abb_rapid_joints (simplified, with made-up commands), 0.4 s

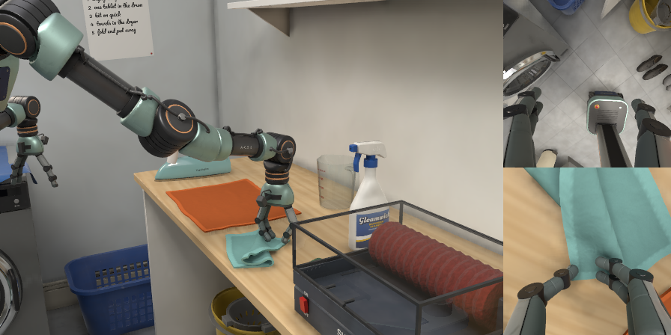R joints 27 37 42 34 -78 -105, 480 -577 818, 1 2 -100, 21 98 2, 24, tips 0 -21 145, 12 20 147, -12 20 146. L joints 24 0 79 0 -103 90, 544 238 888, 0 0 -100, 0 -100 0, 126, tips 0 75 145, 12 -74 147, -12 -74 147. Torso joints 810. Camera -739 -962 1352, 91 33 -26, 34 -94 -3
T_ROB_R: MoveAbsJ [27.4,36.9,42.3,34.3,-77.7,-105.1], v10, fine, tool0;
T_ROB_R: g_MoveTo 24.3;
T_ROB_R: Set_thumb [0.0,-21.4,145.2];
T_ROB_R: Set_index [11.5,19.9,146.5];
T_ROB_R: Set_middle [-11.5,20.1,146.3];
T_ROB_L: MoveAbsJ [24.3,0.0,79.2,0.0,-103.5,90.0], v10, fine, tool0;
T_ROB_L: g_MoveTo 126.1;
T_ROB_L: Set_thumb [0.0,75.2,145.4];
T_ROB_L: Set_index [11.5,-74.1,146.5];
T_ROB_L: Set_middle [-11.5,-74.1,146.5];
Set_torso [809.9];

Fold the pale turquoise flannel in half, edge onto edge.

T_ROB_R: MoveAbsJ [27.9,36.4,41.2,34.6,-77.8,-105.6], v20, fine, tool0;
T_ROB_R: g_MoveTo 11.4;
T_ROB_R: Set_thumb [0.0,-15.6,145.0];
T_ROB_R: Set_index [11.5,11.6,146.4];
T_ROB_R: Set_middle [-11.5,13.5,146.2];
T_ROB_L: MoveAbsJ [24.3,-0.1,79.2,-0.1,-103.5,90.0], v10, fine, tool0;
